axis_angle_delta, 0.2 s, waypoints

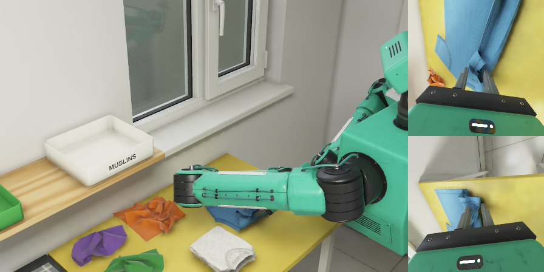R 484 -143 808, 57 7 -82, -82 -9 -57, 25. L 504 65 821, 57 6 -82, -82 -7 -57, 36. Base. Camera -435 1129 1907, 65 -58 -49, -67 -75 0

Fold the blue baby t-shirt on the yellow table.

right position: 0.0 -0.1 0.0; gripper: 1.8
left position: 0.0 -0.1 0.0; gripper: 2.9
